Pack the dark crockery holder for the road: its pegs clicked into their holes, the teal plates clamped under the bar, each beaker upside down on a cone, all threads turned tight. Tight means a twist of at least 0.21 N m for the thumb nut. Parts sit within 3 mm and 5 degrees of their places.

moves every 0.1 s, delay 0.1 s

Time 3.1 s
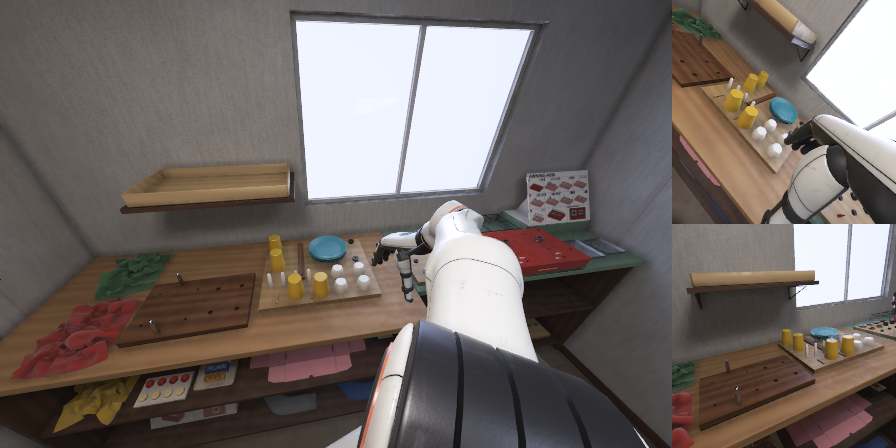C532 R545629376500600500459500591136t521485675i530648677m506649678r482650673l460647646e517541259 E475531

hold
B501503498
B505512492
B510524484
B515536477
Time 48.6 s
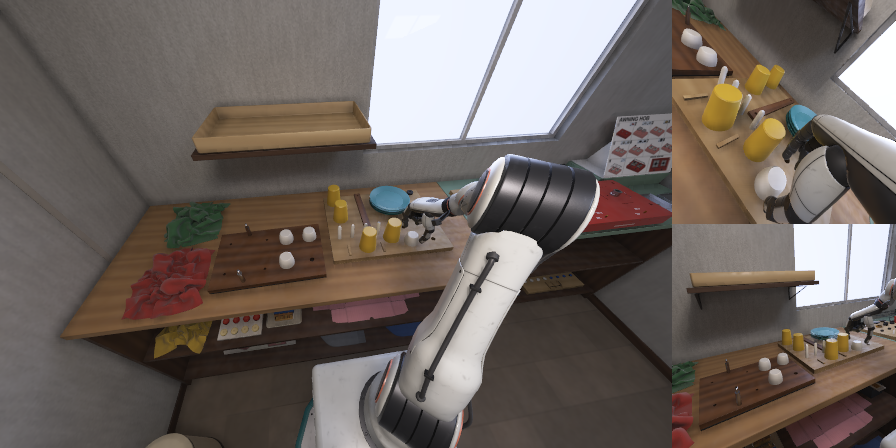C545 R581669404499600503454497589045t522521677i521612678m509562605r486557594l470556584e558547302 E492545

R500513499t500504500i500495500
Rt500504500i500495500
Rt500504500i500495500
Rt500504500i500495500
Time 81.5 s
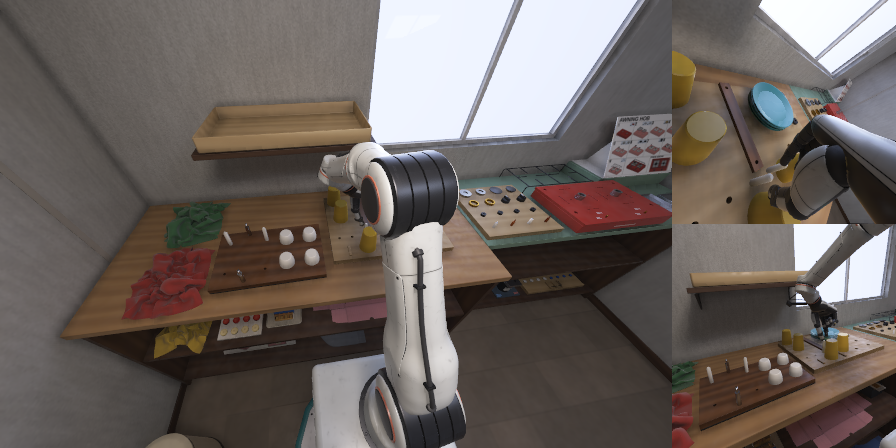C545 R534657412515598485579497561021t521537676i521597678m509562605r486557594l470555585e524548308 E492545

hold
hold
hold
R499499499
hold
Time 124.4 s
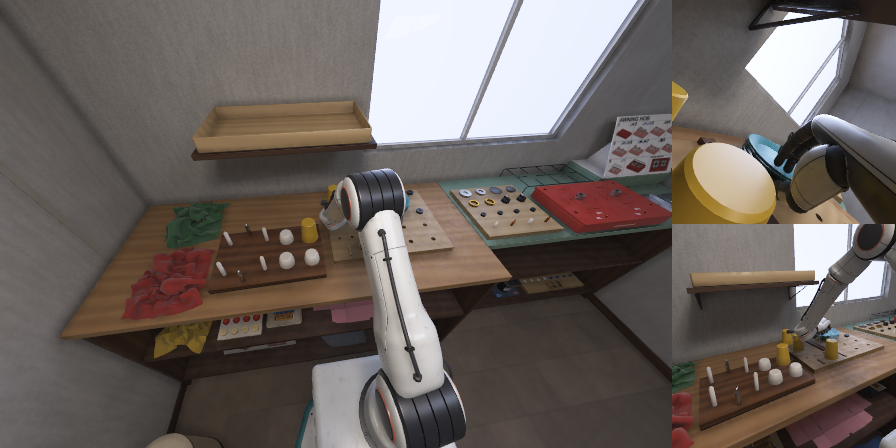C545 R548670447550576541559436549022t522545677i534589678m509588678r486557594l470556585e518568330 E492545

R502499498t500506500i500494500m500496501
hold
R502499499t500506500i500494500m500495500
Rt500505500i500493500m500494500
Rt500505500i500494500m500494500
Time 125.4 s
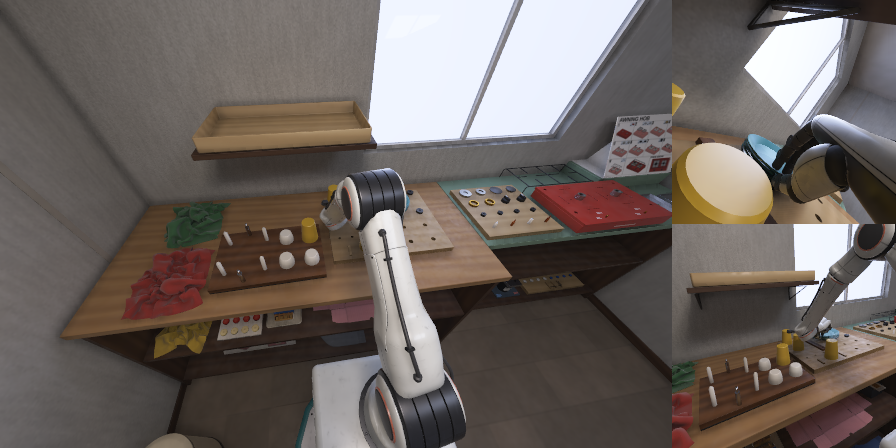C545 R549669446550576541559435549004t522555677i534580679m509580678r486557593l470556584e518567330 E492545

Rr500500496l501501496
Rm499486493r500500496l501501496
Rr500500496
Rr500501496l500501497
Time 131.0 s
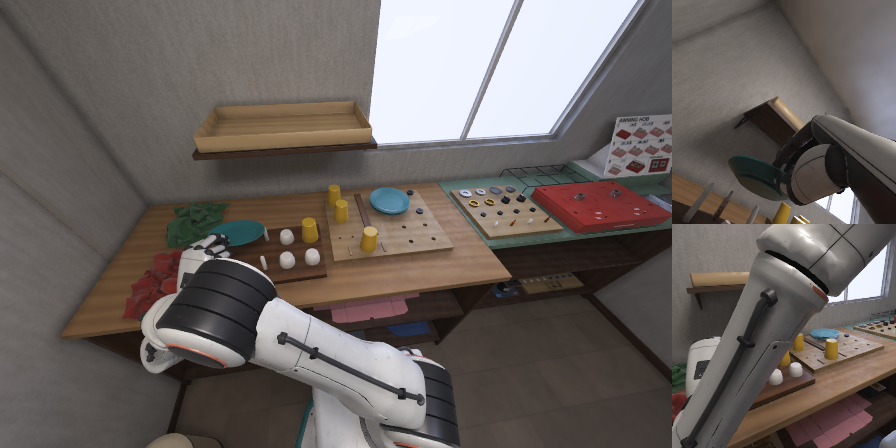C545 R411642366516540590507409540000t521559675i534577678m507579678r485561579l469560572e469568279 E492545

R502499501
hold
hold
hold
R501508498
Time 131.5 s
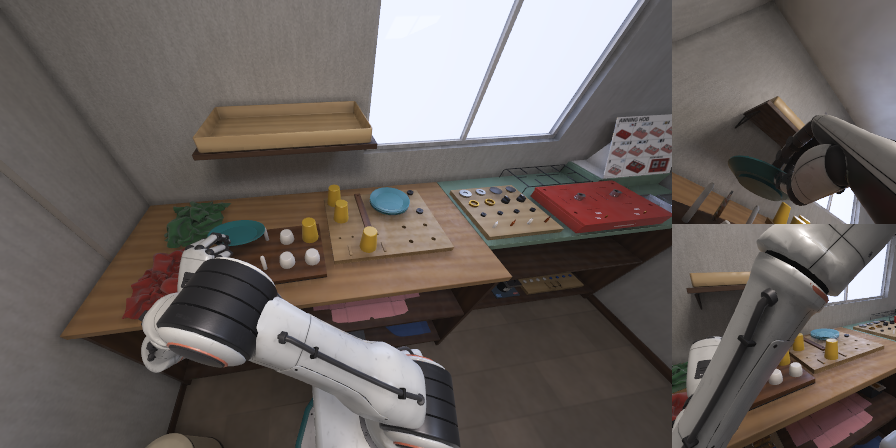C545 R411642366516540590507409540000t521559675i534577678m507579678r485561579l469560572e469568279 E492545

R502518497
R502524498
R501524499
R501524499
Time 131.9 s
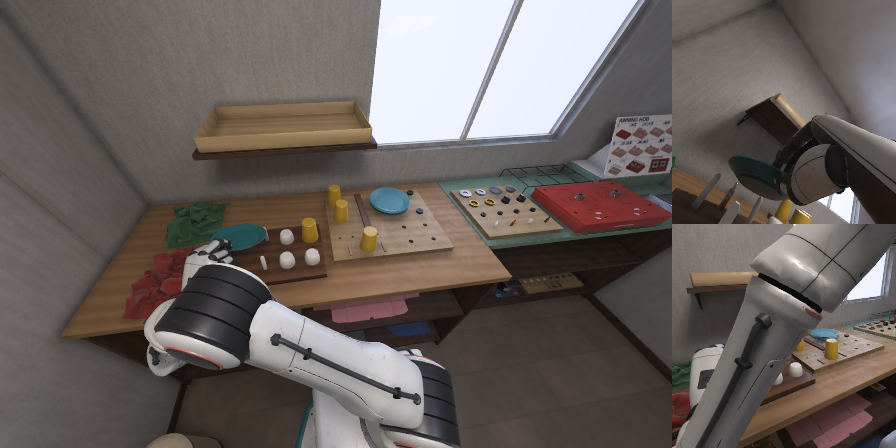C545 R412649365516540590507408540000t521559675i534577678m507579678r485561579l469560572e466572280 E492545

R501524499
R501525500
R501525500499500500500
R501519499495500501500
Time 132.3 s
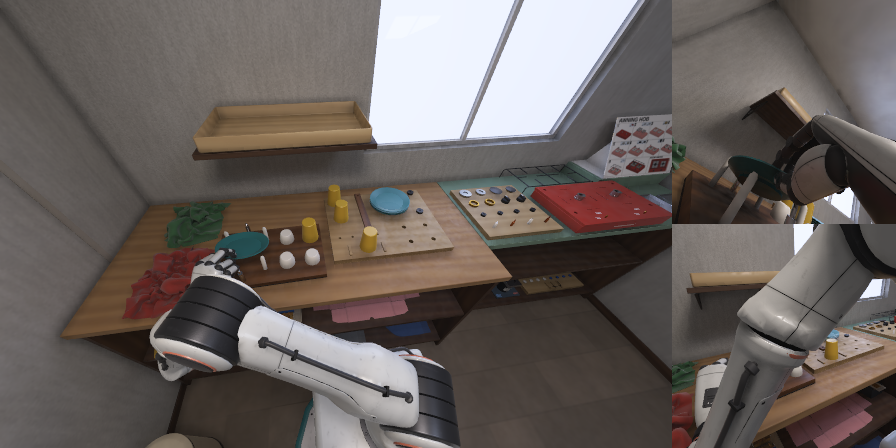C545 R411660365516540590508408539000t521559675i534577678m507579678r485561579l469560572e461580281 E492545

R500512499491500502500
R500508499488500502500
R500509499487500502500
R501508500486500503500
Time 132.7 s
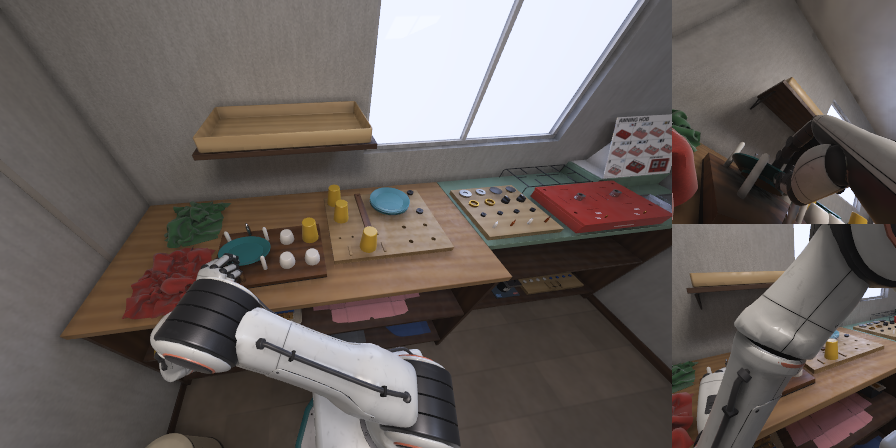C545 R411668365516550585510413549000t521558675i534577678m507578678r485561579l469560572e461580280 E492545

R501508501485499503500
R501505501487499502500
R501504501489500501500m500486492
R501502501493500501500
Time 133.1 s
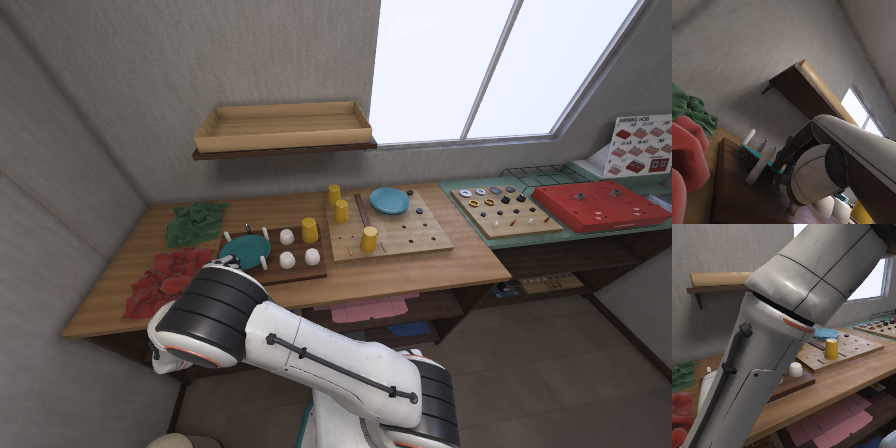C545 R411673365513566574512425565000t522556676i534576678m507576677r485561579l469560572e465573280 E492545

Rt504527490
R502499500
hold
hold
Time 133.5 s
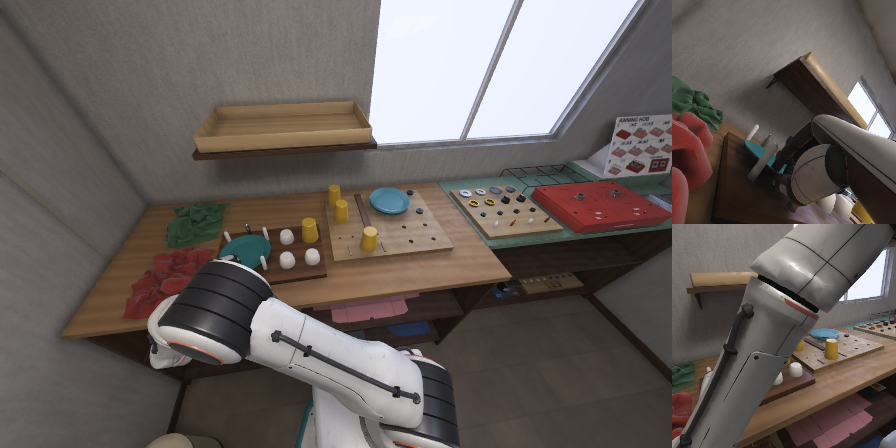C545 R411673365512570570513429569000t522555676i534575678m508576676r485561579l469560572e466571281 E492545

Rt503521493i497488496m500490495
R501498499t501507498i499496499m500497499
Rt500499500i500501500m500501500
R500498499t500499500m500501500
R500497498t500499500i500502500m500502500
R500496496t500499500i500503500m500502500
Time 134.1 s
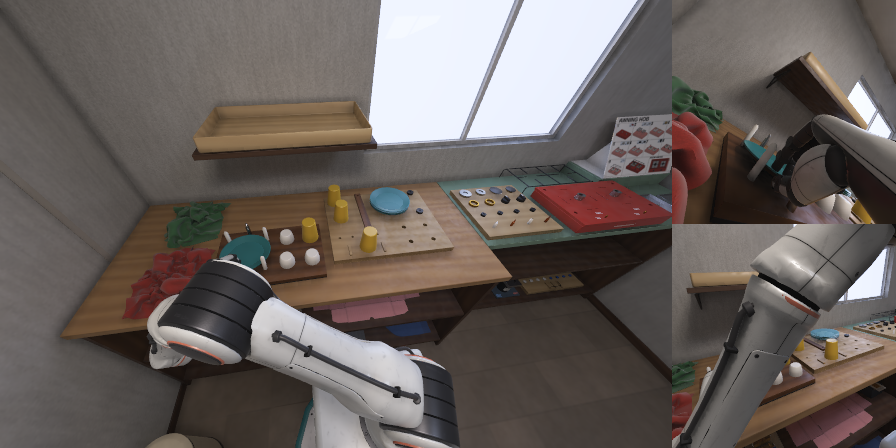C545 R411673365512570570513429569003t521552677i534577678m508577677r485561579l469560572e467571281 E492545

R500494495t500497500i500505500m500504500
R500492494t500496499i500503500m500503500
R500485492
R500478491i500501500r500500501l500500501
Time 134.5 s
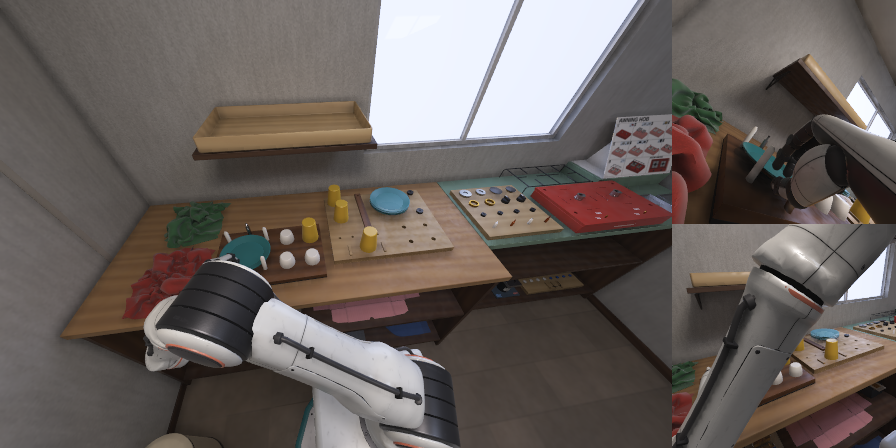C545 R410671363512571570513429569010t521549677i534581678m508581677r485561579l469560572e468569279 E492545

R500471493t500501500i500502500m500501500r500500504l500500504
R501468496t500501501m501502501r501499506l500497507
R501472498i500502500m501502501r501498505l502495506
R501479499m501502501r500495506l501497506
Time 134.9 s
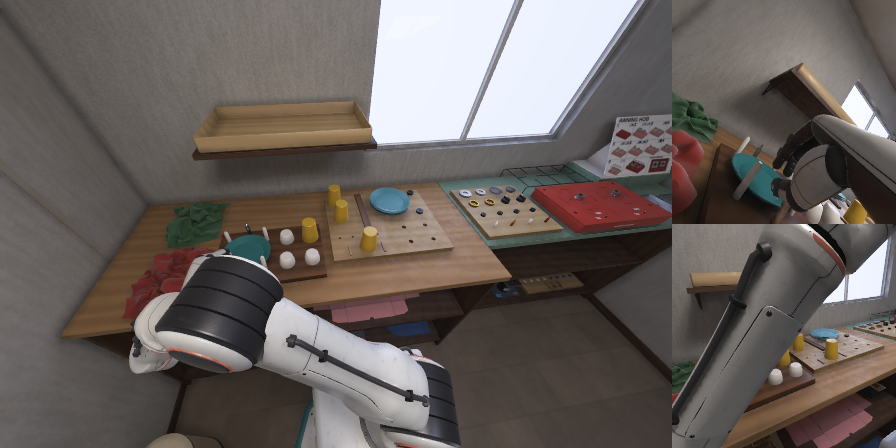C545 R410660360512571570513429569012t521549676i534583678m508582677r486561583l468559576e473563277 E492545

R501490500r500496506l502498504
Rl501500503
Rr500500503l501500502
Rr500501502l500501502
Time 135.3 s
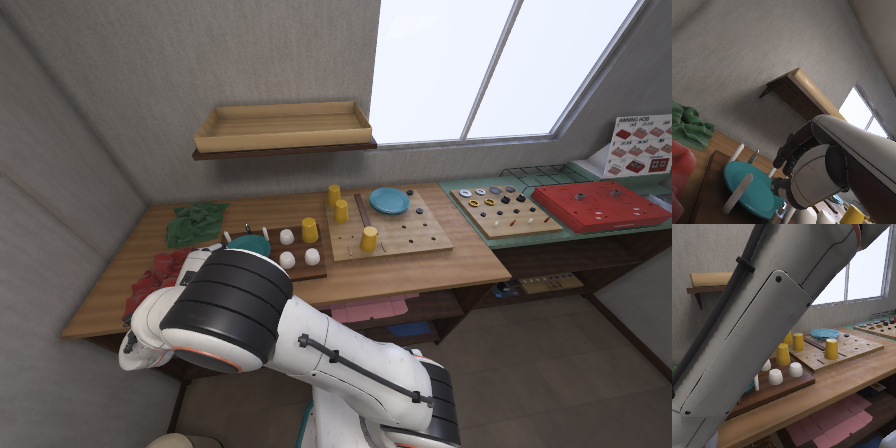C545 R410655360512571570513429570014t521549677i534584678m509584678r486556591l470555583e475560276 E492545

R502498501t500498500i500502500m500502500r500501502
R506495506498501499500t500496500i500504500m500504500r500501502
R513492514495501498500m500504500
R523490524491501497500
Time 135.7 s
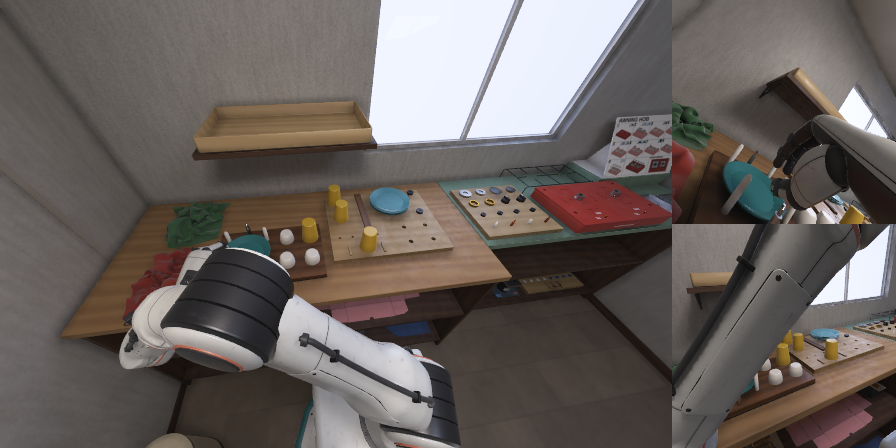C545 R411654361513571569513430570017t521547677i534586678m509586678r486557593l470556585e476560277 E492545

R532489530488500496500
R538488531487500497500
R541489529487500497500
R543490528486499498500
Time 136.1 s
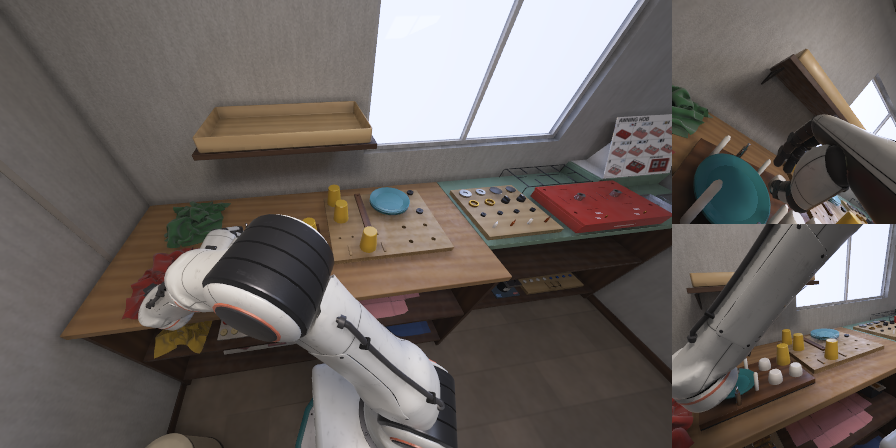C545 R423650372518581557510441580022t521545677i534588678m509588678r486557594l470556585e488551281 E492545

R544492526486498499500
R546493523487498500500
R548494521487497501500
R548495518488496502500
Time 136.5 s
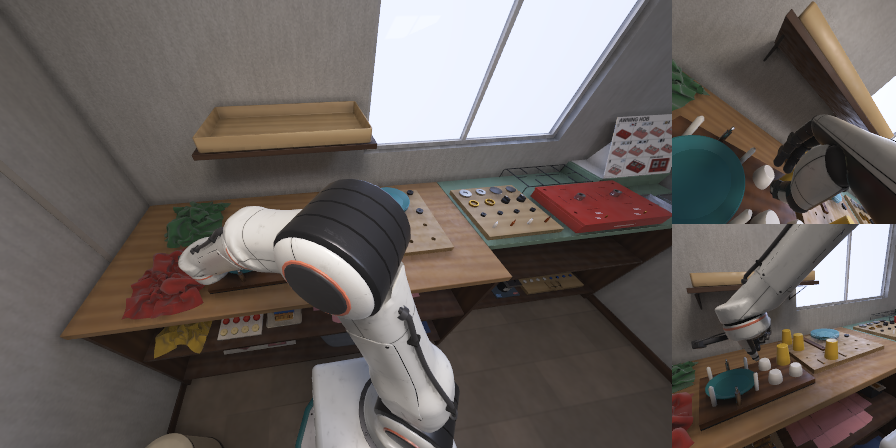C545 R443648382518590539507460591022t521545677i534588678m509588678r486557594l470556585e506543283 E492545

R550496518489495503500
R550498517490493504500
R550499516491492504500
R549500517494492505500
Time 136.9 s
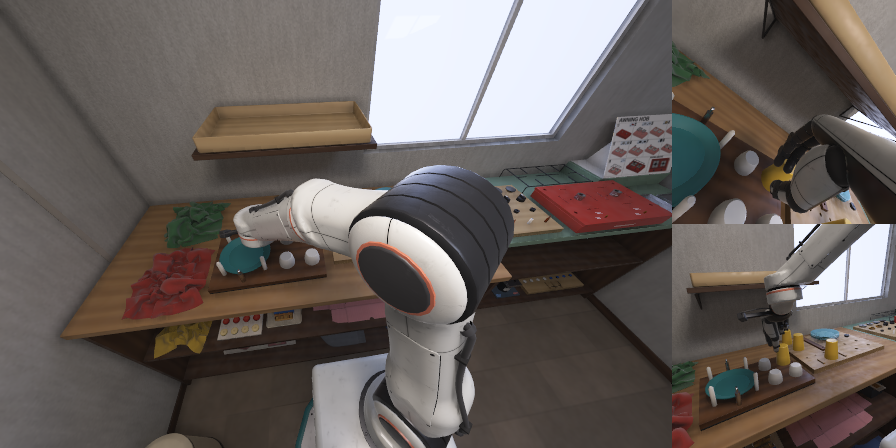C545 R463648389512597523500477597022t521545677i534588678m509588678r486557594l470556585e521538279 E492545

R548502519496493506500
R547504522498493507500
R543504523501493507500
R531503516502496505500
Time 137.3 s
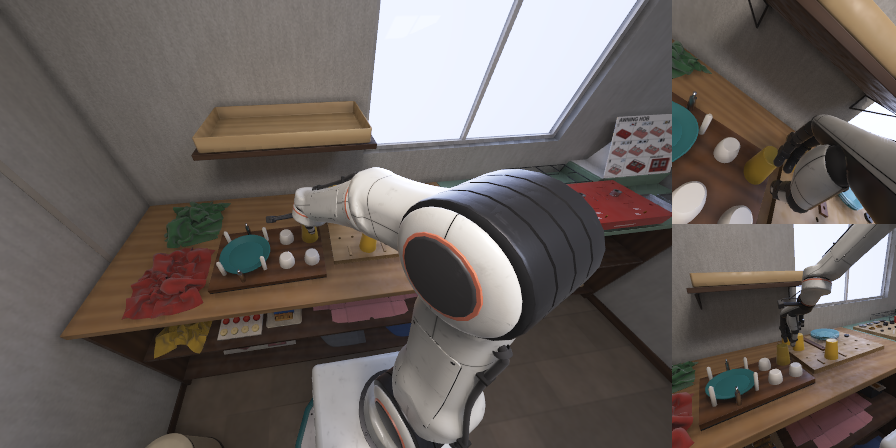C545 R483650397501599516489484598022t521545677i534588678m509588678r486557594l470556585e529536276 E492545

R517500509502499502500
R509499505502500501500
R509499505
R510500506501499501500
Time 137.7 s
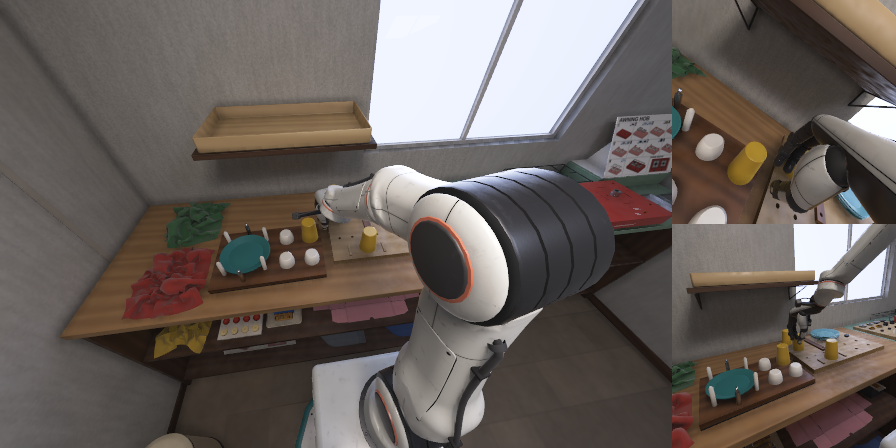C545 R492651403495598518486481597022t521545677i534588678m509588678r486557594l470556585e531536278 E492545

R509499506502499501500
R509499505501499501500
R509500505501499501500
R510500505501499502500
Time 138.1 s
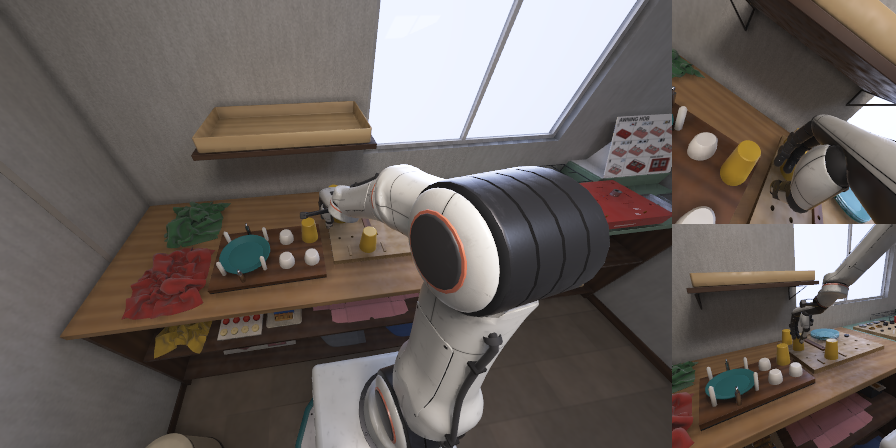C545 R495651405493598519485480597022t521545677i534588678m509588678r486557594l470556585e531537279 E492545

R513500508502500502500
R520501513504500502500
R527502518506500503500
R532502521507500504500
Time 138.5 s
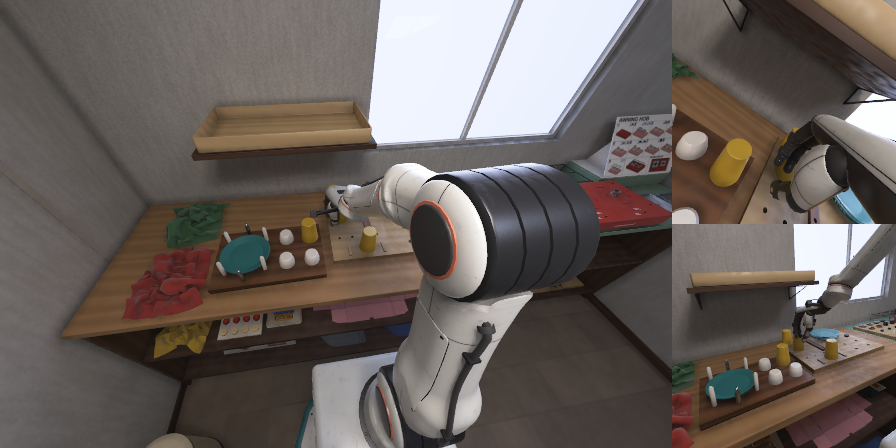C545 R501652409490597521484477596022t521545677i534588678m509588678r486557594l470556585e532537282 E492545

R539503524508500503500
R543504524509501503500
R544505523510502503500
R545505521510503502500
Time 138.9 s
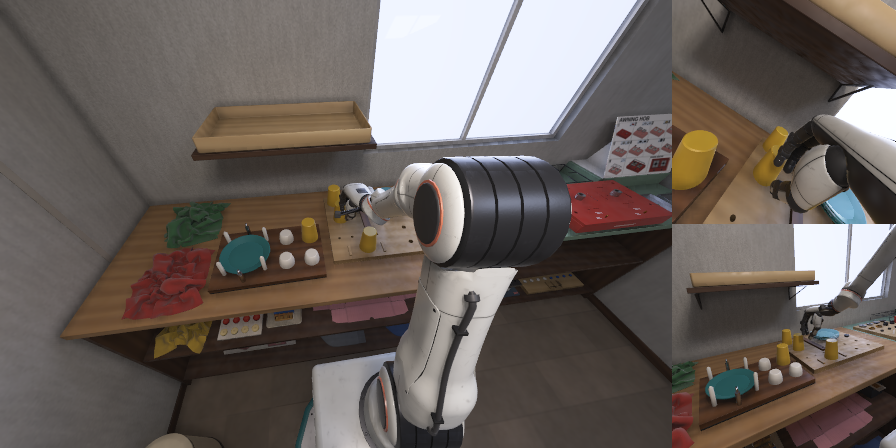C545 R516654420485594532485466593022t521545677i534588678m509588678r486557594l470556585e535539290 E492545

R545505518510504500500
R547506516510505500500
R546506514509505499500
R547507512509505499500
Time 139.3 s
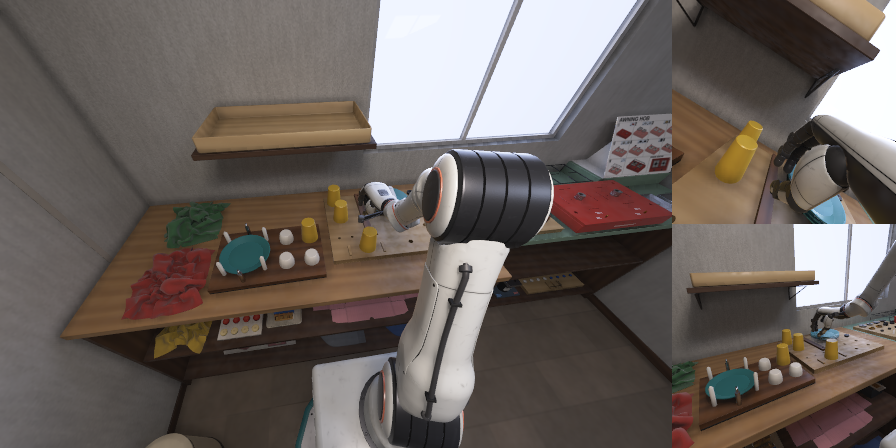C545 R536656429485588546490453588022t521545677i534588678m509588678r486557594l470556585e541543299 E492545

R548508510509505498500
R548509508509506498500
R546509506508506497500
R539510503507506497500
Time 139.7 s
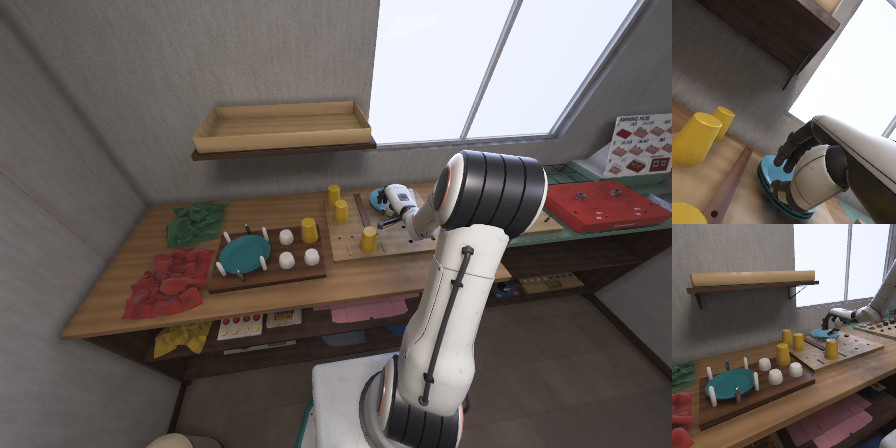C545 R557660434491581557495442581022t521545677i534588678m509588678r486557594l470556585e549548307 E492545

R527508501505504498500
R516506500503503499500
hold
hold
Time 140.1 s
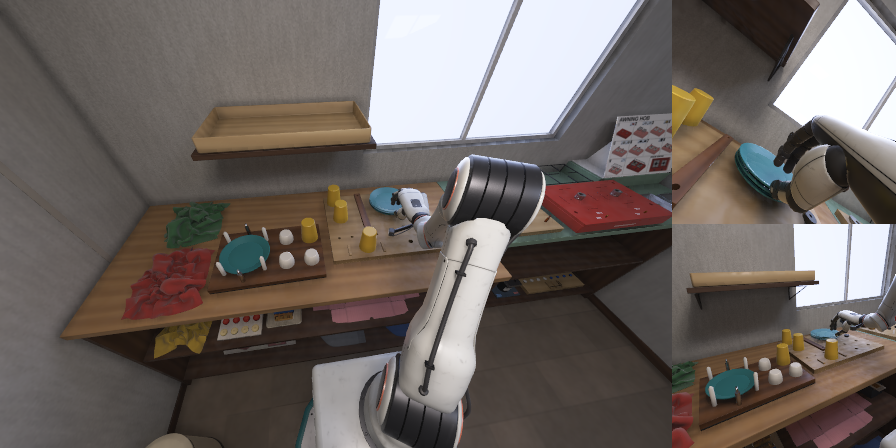C545 R570663435497577564498436577022t521545677i534588678m509588678r486557594l470556585e555552312 E492545

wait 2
R500499499
hold
R499499498
hold
